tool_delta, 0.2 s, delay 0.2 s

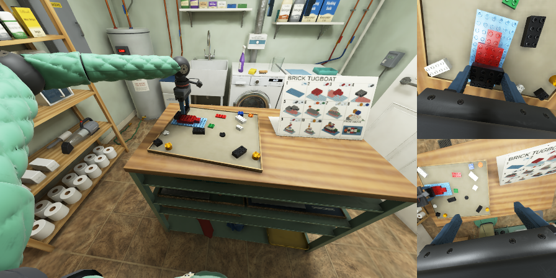R 264 -18 620, 0 100 0, 100 0 -8, 110. L -127 373 687, 0 100 0, -21 0 -98, 62. Camera 470, 0 65 76, 100 0 0

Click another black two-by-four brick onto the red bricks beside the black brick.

R500500500 L485500504500499500490
